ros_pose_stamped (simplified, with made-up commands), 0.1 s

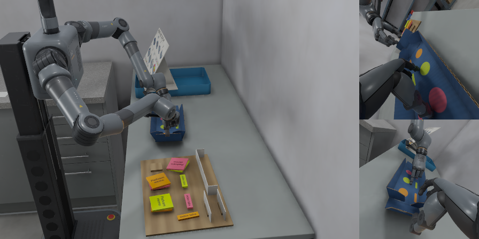R 510 -73 82, 3 15 -99, 29 94 15, 32, tips 18 14 109, 27 80 112, 6 44 75, -13 40 67. L 521 147 15, 31 1 -95, -7 100 -1, 71, tips 17 12 122, 29 -108 123, 6 -44 75, -13 -40 67. Base. Camera 453 -1511 909, 6 88 -47, 100 -9 -3
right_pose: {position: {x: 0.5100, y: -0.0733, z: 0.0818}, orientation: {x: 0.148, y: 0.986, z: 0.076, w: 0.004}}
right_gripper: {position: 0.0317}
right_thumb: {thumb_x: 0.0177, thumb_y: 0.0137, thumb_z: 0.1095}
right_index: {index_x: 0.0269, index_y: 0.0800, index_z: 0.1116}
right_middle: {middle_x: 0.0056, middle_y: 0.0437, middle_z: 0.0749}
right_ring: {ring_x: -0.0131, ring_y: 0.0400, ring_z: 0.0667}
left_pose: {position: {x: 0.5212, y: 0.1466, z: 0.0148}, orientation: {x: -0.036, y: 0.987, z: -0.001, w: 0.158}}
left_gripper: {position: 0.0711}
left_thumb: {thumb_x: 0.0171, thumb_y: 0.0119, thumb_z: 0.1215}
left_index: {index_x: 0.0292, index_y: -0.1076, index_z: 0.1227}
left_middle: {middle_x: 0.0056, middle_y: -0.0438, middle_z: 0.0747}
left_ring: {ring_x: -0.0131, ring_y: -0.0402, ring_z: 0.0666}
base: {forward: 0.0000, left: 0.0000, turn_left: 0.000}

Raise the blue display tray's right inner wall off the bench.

right_pose: {position: {x: 0.5140, y: -0.0549, z: 0.0910}, orientation: {x: 0.149, y: 0.986, z: 0.077, w: 0.002}}
right_gripper: {position: 0.0304}
right_thumb: {thumb_x: 0.0178, thumb_y: 0.0147, thumb_z: 0.1095}
right_index: {index_x: 0.0273, index_y: 0.0805, index_z: 0.1116}
right_middle: {middle_x: 0.0056, middle_y: 0.0438, middle_z: 0.0750}
right_ring: {ring_x: -0.0131, ring_y: 0.0400, ring_z: 0.0668}
left_pose: {position: {x: 0.5236, y: 0.1527, z: -0.0024}, orientation: {x: -0.043, y: 0.987, z: 0.010, w: 0.152}}
left_gripper: {position: 0.0563}
left_thumb: {thumb_x: 0.0245, thumb_y: 0.0085, thumb_z: 0.1221}
left_index: {index_x: 0.0292, index_y: -0.1065, index_z: 0.1228}
left_middle: {middle_x: 0.0056, middle_y: -0.0437, middle_z: 0.0745}
left_ring: {ring_x: -0.0130, ring_y: -0.0399, ring_z: 0.0671}
base: {forward: 0.0001, left: 0.0000, turn_left: 0.000}
